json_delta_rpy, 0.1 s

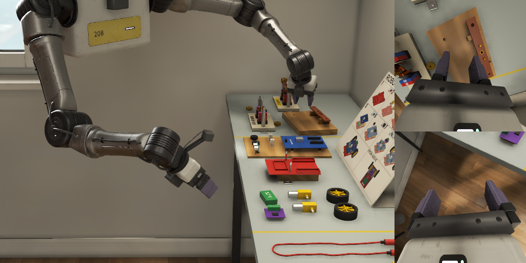R 596 -153 905, 6 66 -74, 99 -15 -5, 94. L 405 600 920, -16 44 -88, 95 33 -1, 42. Base. Camera 1554 -1152 1557, -65 68 -35, 72 69 0

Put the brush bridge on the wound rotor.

{"left": {"position": {"x": 6.2, "y": 5.3, "z": -1.1}, "rotation": {"roll": 0.0, "pitch": 0.0, "yaw": 3.7}}}
